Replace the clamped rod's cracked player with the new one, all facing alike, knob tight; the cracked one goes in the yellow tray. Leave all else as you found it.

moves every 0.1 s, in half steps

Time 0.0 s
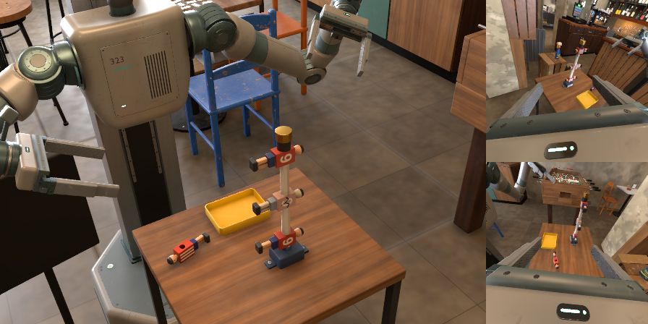C535 R424660471581547535540501408128e303673477 L549659573476535410408463510128e541708670

R499498501 L499498501
R499496501 L499494501
R499486501e501488499 L499484501e500486500
R499472501e501474499 L499470501e500472500
R499454501e501456499 L499454501e500456500
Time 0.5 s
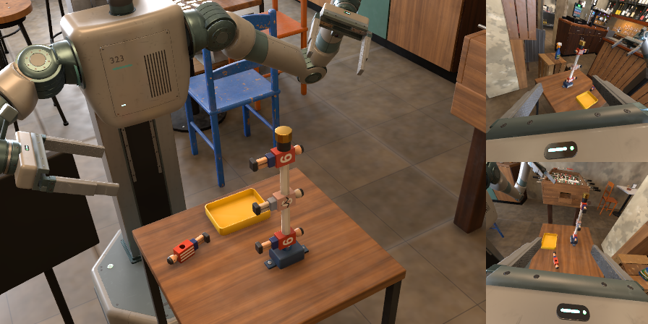C535 R424658471581547535540501408128e303671476 L549658573476535410408463510128e541706670

R497440503e503446497 L497442503e503444500
R499430501e504440496 L497432503e508436500
R499432501e504442496 L499432501e507436499
R499438501e503444497 L499438501e504440499
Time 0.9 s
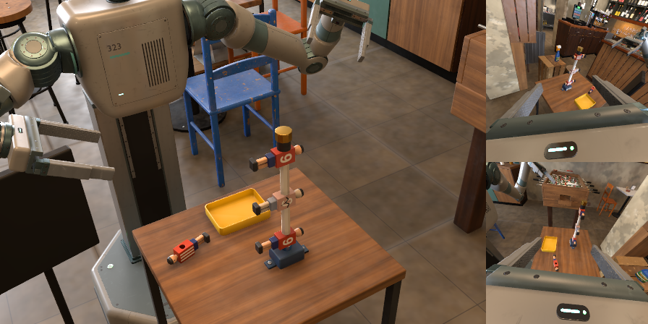C535 R424648471581547535540501408128e304662476 L549648573476535410408463510128e542697670

R499442501e501446499 L499442501e501444499
R499444501e500446500 L499444501e500446500
R499444501e501446499 L499442501e500444500
R499444501e500446500 L499444501e500444500
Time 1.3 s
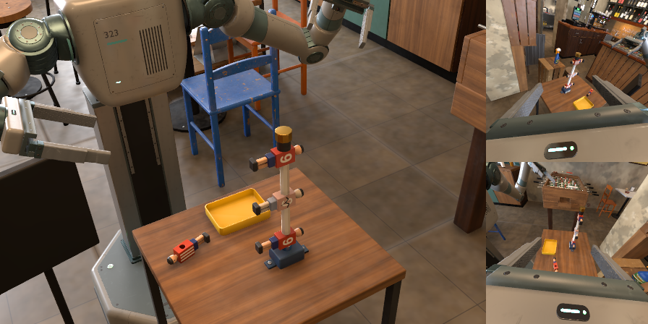C535 R424639471581547535540501408128e304653476 L549638573476535410408463510128e542688670

R499446501e500446500 L499444501e500446500
R499444501e500446500 L499446501e500446500
R497444503e500448500 L497446503e500446500
R497446503e501448499 L497446503e500448500
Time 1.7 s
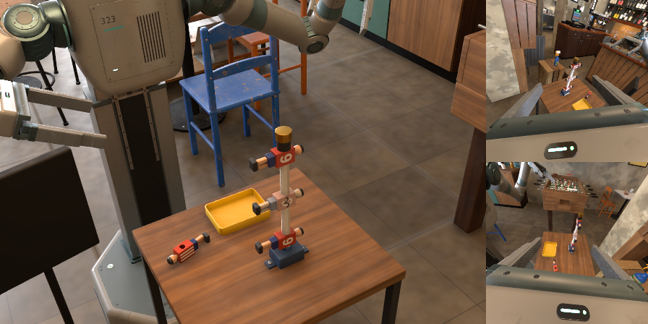C535 R424630471581547535540501408128e304644476 L549630573476535410408463510128e542679670

R497448503e500450500 L497448503e499450499
R499454501e499452501 L499452501e494454500
R499464501e499458504 L499464501e492462500
L499478501
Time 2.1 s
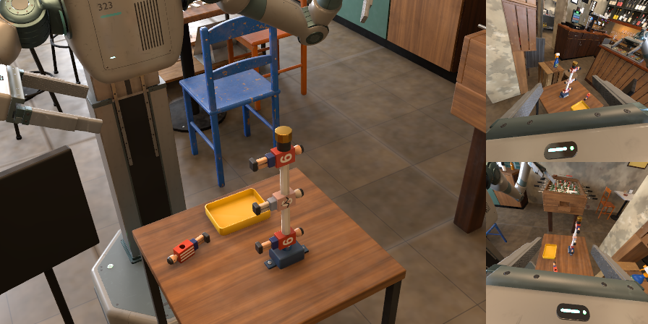C535 R424623471581547535540501408128e303636476 L549622573476535410408463510128e541671670

hold
hold
hold
R499496501
B499504497
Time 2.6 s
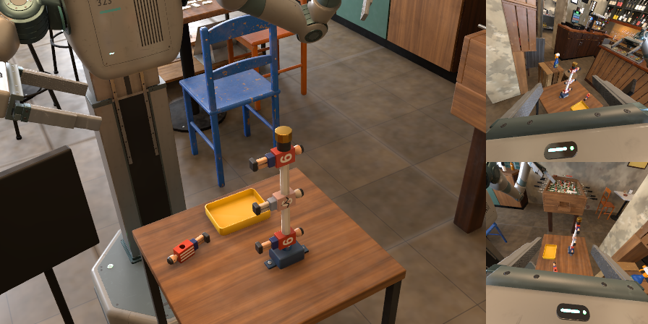C535 R424622471581547535540501408128e303634477 L549621573476535410408463510128e541670670

B498512493
B496522487
B494531482
B492539477
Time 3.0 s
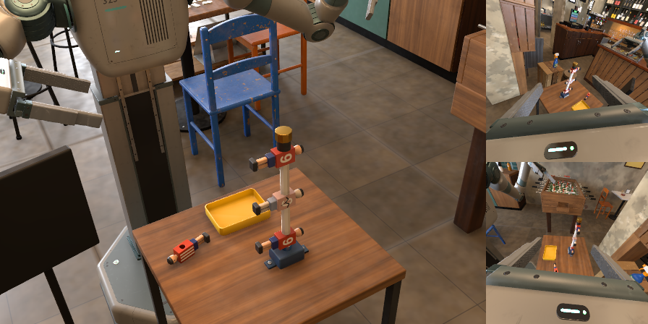C535 R425622475582547533537501407128e305634485 L553621573473536411408464513128e549670671

B491547473
B490554469
B490560465
B489564462
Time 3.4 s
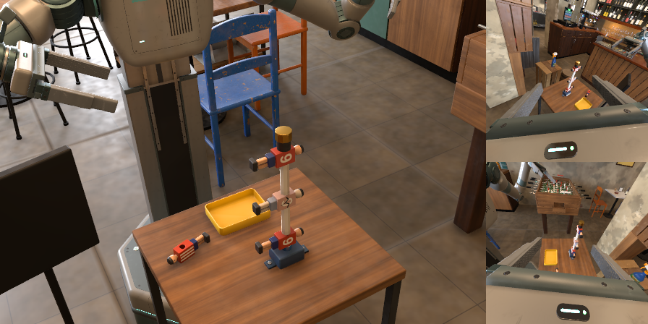C535 R431622488584547526529501404128e312634507 L567621574465535413409463521128e571670672

B488568460
B488571459
B488573458
B488573457
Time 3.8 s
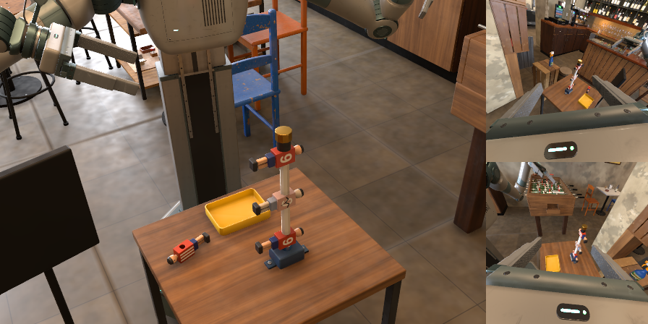C535 R440622503587547515517501401128e325634537 L586621573455535418412463532128e601670670

B487573457
B488571459
B488567461
B489562463
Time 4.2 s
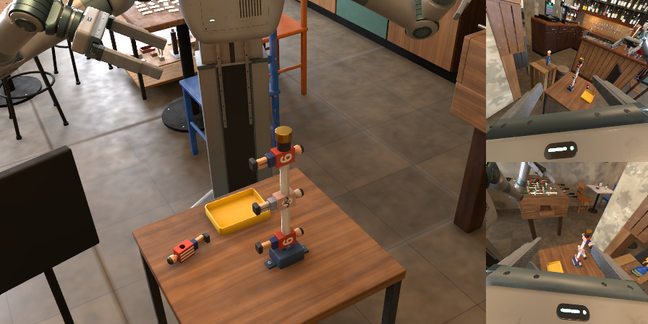C535 R452622518588547505505501400128e341634564 L605621570446535424417463542128e631670664

B490557466
B491551470
B492544474
B493536479
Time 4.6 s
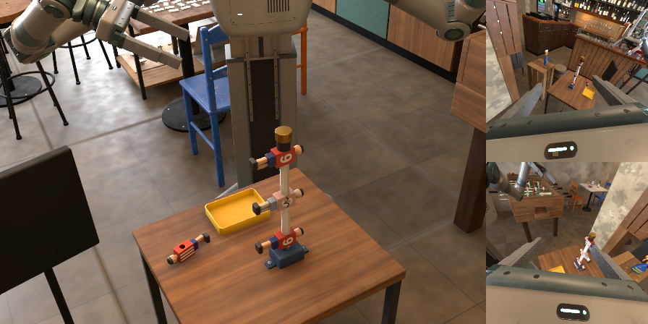C535 R462622527588547497496501400128e355634584 L619621566439535429421463549128e653670657

B495527484
B496518489
B498509494
hold
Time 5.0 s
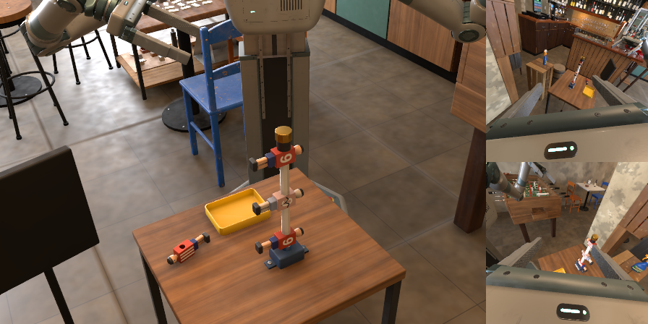C535 R466622531588548494493501400128e361634592 L624621564437535431423463552128e661670654

hold
hold
hold
hold
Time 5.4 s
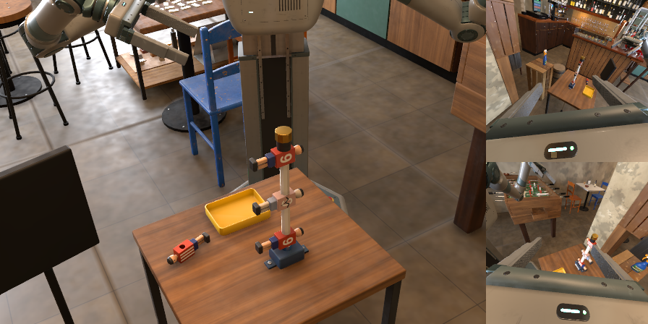C535 R465622531588547494493501400128e360634591 L623621564437535431423463552128e661670654

R519510487501504504460 L483508491500502497460
R536526468506508509460 L459518478499504493460
R561546446510514516460 L433532460500508489460
R579556429512518521460 L416544448500510486462
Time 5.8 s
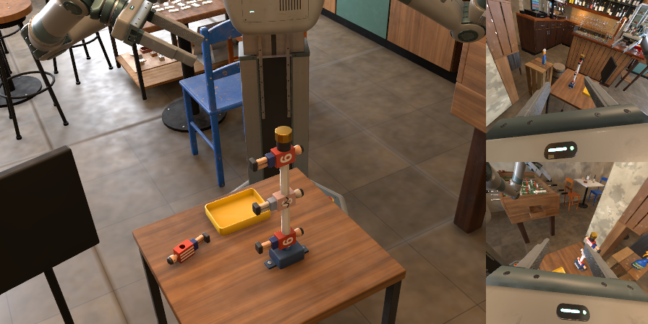C535 R470625527586551493490503401088e364635586 L618624561437537432423466553086e661670653

R586558425515524527468 L404550440499512484500
R584552426517528531500 L399552439499512484500
R577542433518530536500 L397550441497512483500
R567534440518532536500 L397550441497512483500
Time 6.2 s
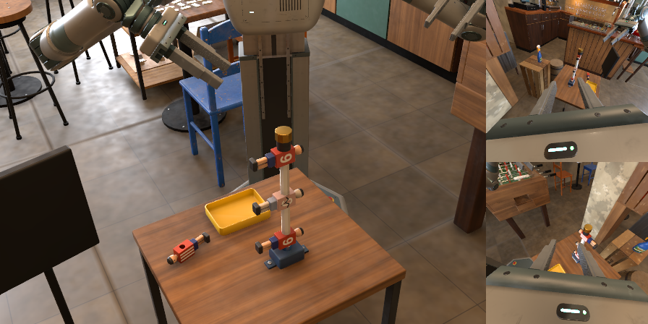C535 R483635515575565488476510404056e376634569 L603632551436543436424473558054e664666648

R560526447518532536500 L396550439497512483500
R553522451518532536500 L395548438499512484500
R547518457518530533500 L402542442499510484500
R540514464517528531500 L410538448499510484500
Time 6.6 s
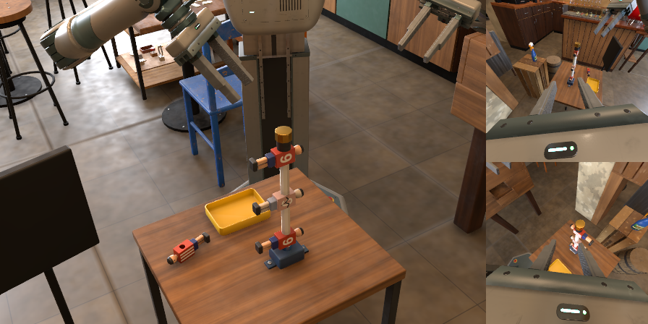C535 R493639506558580484457513411056e389626555 L586640540436549440426480564054e670656637

R534510469514526528500 L417534452497510486500
R530506473512524527500 L423530455499508487500
R529506475514522526500 L424528457497508489500e463530385
R530506473515522527500 L419526451499508487500e442554366
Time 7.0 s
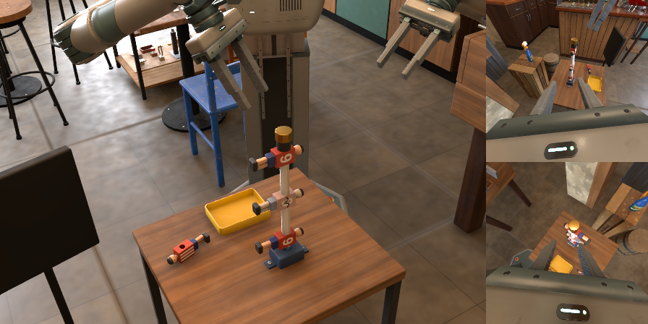C535 R498641501543589484443513419056e402619546 L573646533437553443427486567054e670651622

R533508471518526530500 L406526444499510487500
R536508468518528533500 L396524437499512484500
R537508469519530534500 L390522434499512482500
R537506469518530536500e618424463 L389516435499512482500
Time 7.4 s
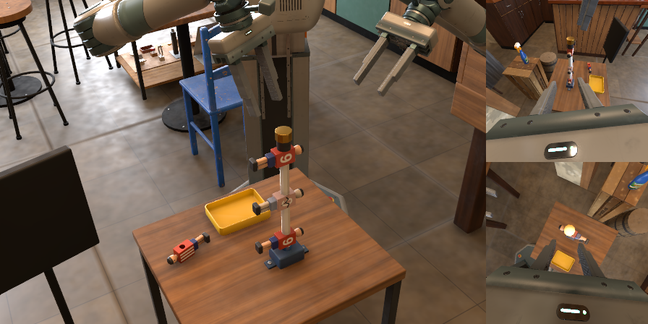C535 R504643495525596490430510429056e418611538 L558650523438558447431492572054e657660598

R537504469518530536500e616408473 L389508435499512482500
R531502472515528533500e611404481 L400504444499510484500
R526502478512524527500e596426490 L418500454499508487500
R516500485508516517500e568452495 L442498470499506493500
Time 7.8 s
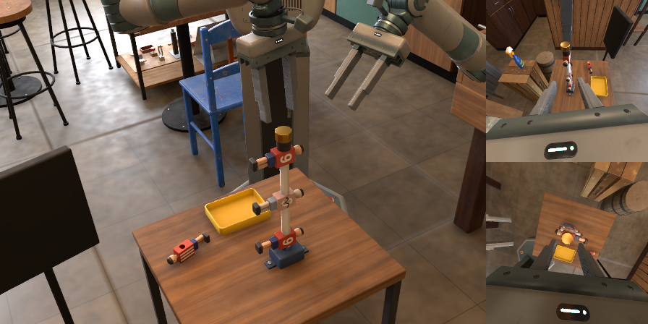C535 R510644490505600498419503442056e436597534 L542652512440563450435498576054e641662576

R509498492504510510500e545470498 L465496484499504496500
R503498497501506504500e524482499 L480496494
L490498498
hold
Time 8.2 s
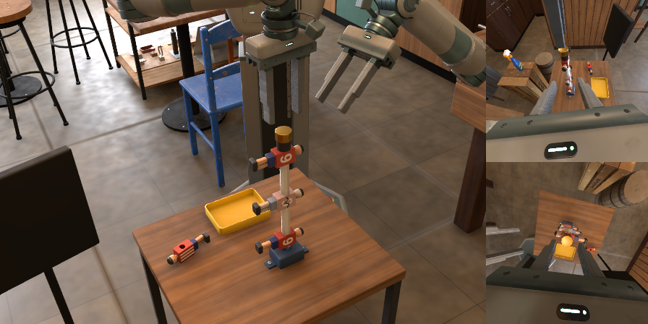C535 R512644489500600500416500446056e441592534 L537652510441564451436500577054e636661572

R499500501500500500500
hold
hold
hold
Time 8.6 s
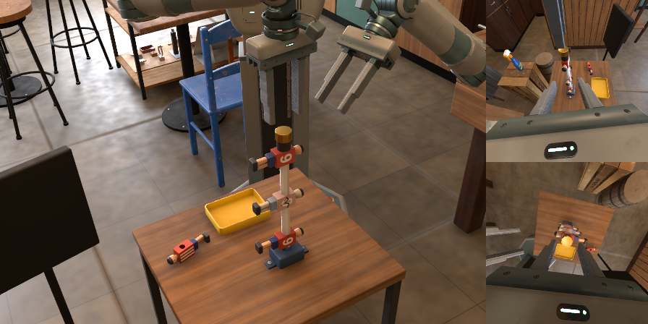C535 R512644488500600500416500446056e441592534 L537652510441564451436500577054e636662572

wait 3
R496496504 L496496504
R494496506
hold
hold
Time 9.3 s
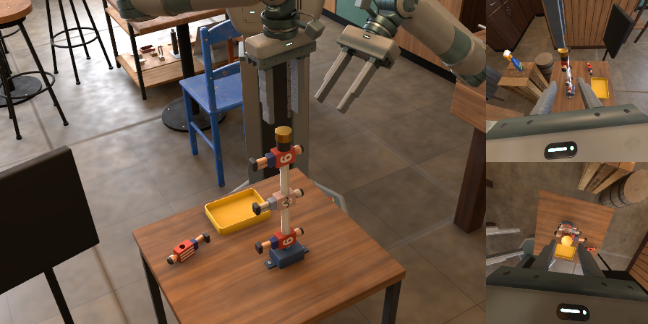C535 R511644489500600500416500446056e441592534 L537652510441564451436500577054e636661572

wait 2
R500504503500508500500
R500512503500518500500
R499522504500532500500
R499528504500540500500
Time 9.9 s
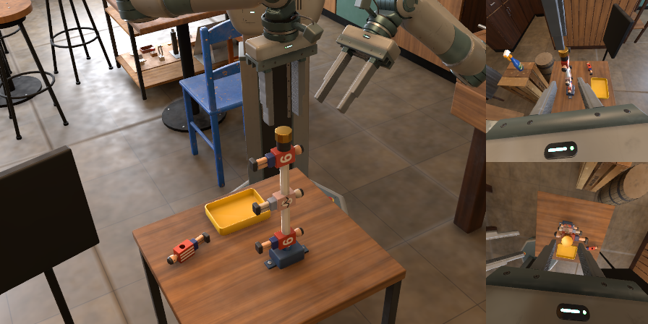C535 R512646489500600500412500453056e441593534 L537652510441564451436500577054e636661572

R497532503500546500500
R499532501500548500500
R499532501500548500500
R497530503500546500500
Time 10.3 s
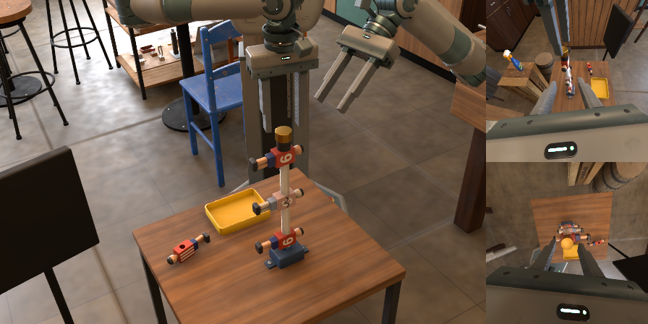C535 R511651489500600500403500477056e440595534 L537652510441564451436500577054e636661572

R497524503500540500500
R497518503499534499500
hold
hold
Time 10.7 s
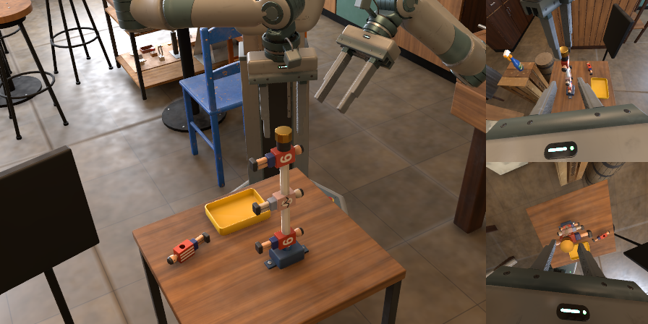C535 R511655489500600500400500498056e439597534 L537652510441564451436500577054e636661572

R499500504500504500500
hold
hold
R499498501
hold
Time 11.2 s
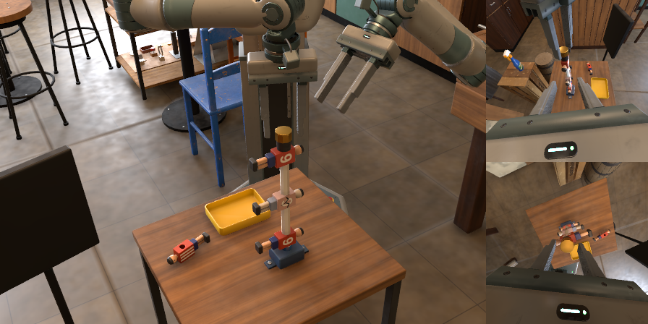C535 R511655489500600500400500499056e439598534 L537652510441564451436500577054e636661572

hold
R497498503500500500460
R499498504500500500460
R499498504500500500460
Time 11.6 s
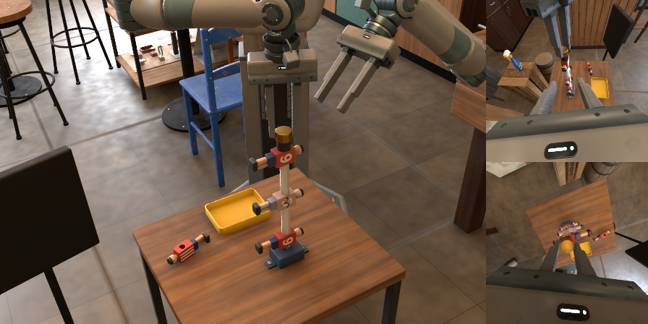C535 R511655489500600500400500499035e439598534 L537652510441564451436500577054e636661572

R499498504500500500490
R499498504500484500490
R497498503500458500490
R497498503500424500500
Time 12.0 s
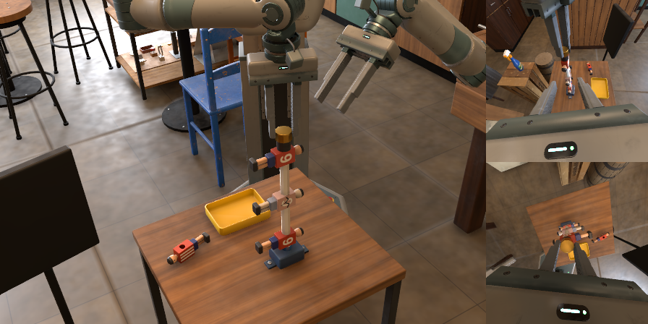C535 R511655489500600500401500488035e439598534 L537652510441564451436500577054e636661572

R499498501500394500500
R499498501500374500500
R499498501500364500500
R500498503500362500500
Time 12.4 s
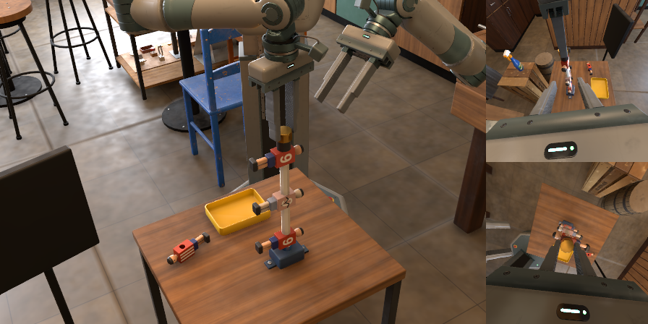C535 R511655489500600500431500428035e440598534 L537651510441564451436500577054e636661572

R500498503500360500500
R500498503500360500500
R500498503500360500500
R500498503500360500500
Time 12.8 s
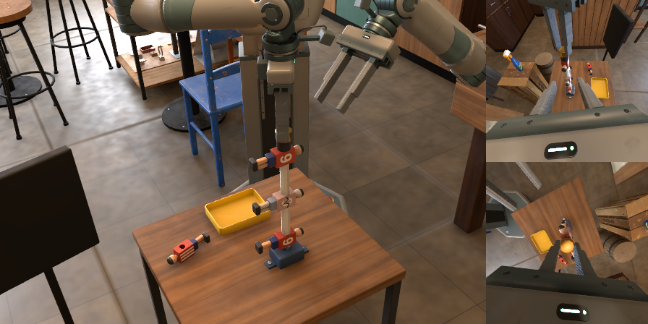C535 R511655489500600500501500400035e440599534 L537652510441564451436500577054e636661572

R500498503500362500500
R500498503500362500500
R499498504500362500500
R499498504500360500500
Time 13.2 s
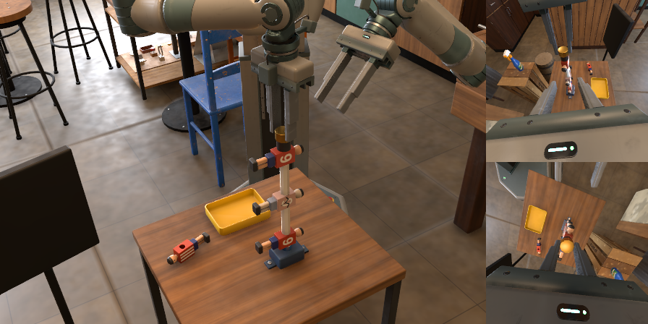C535 R511655489500600500570500429035e440600534 L537652510441564451436500577054e636661572

R499498504500360500500
R499498504500360500500
R499498504500360500500 L497496503
R499498504500362500500
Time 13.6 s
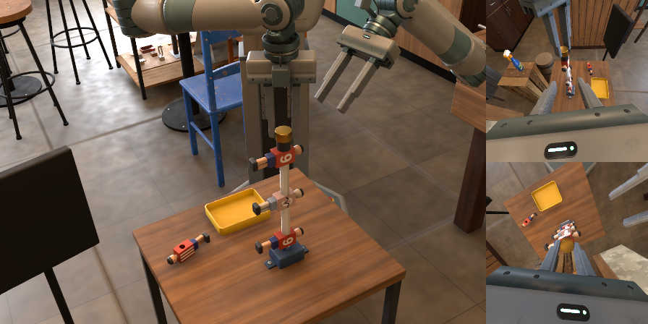C535 R511655488500600500600500499035e440600533 L537651510441564451436500577054e636661572

R499498504500362500500
R499498504500370500500
R499498504500382500500
R497498503499412501500
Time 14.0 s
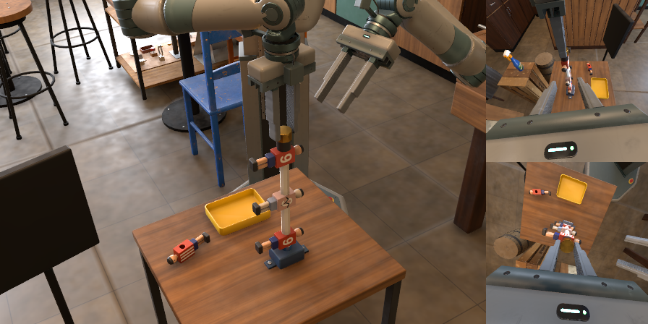C535 R512655488500600500576500564035e440600533 L537651510441564451436500577054e636661572

R496498504500448500500
hold
hold
R496498504499498501500
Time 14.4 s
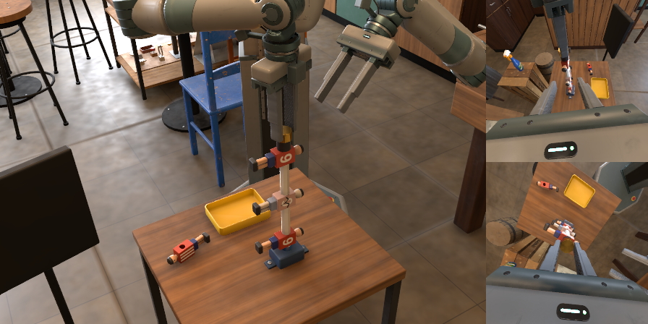C535 R512655489500600500565500576035e440601533 L537651510441564451436500577054e636661572

hold
hold
R496498504500530500513
R496498504500562500500
R497498503500600500500
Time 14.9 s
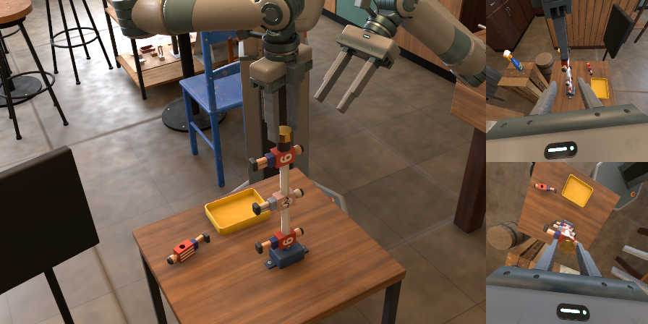C535 R511655489500600500574500568048e440601533 L537651510441564451436500577054e636661572

R499498501499622501500
R499498501499636501500
R499498501500642500500
R497498503500644500500
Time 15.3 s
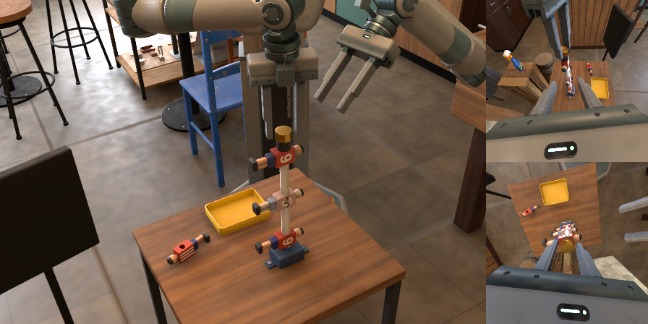C535 R511655489499600500600501503048e440600533 L537651510441564451436500577054e636661572

R497498503499646499500
R497498503499646499500
R497498503499646499500
R497498503500644500500
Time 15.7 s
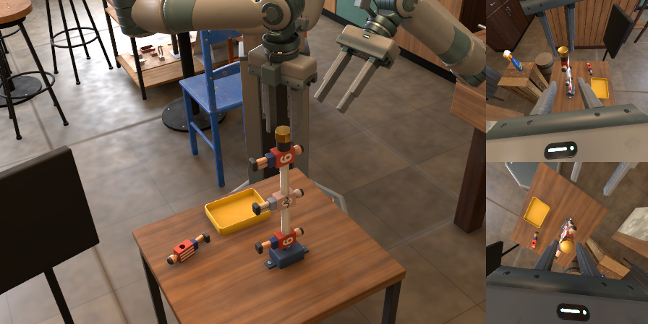C535 R511655489500600500571500430048e440600534 L537651510441564451436500577054e636661572

R497498503500644500500
R500498503500644500500
R499498501499646499500
R499498501499646499500
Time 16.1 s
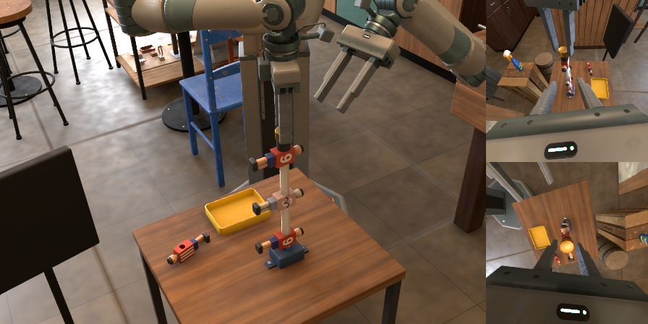C535 R511655489499600500498500400048e440599534 L537651510441564451436500577054e636661572

R497498503499646499500
R497498503500644500500
R497498503500644500500
R499498501500644500500
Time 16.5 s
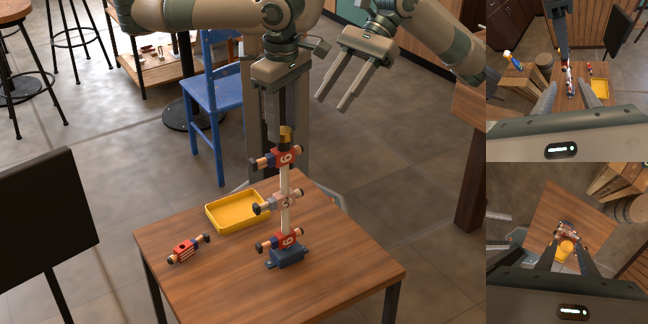C535 R511655489500600500427500432048e440599534 L537651510441564451436500577054e636661572

R500498503499644499500
R499498504499646499500e504494499
R499498504499646499500
R497498503500646500500
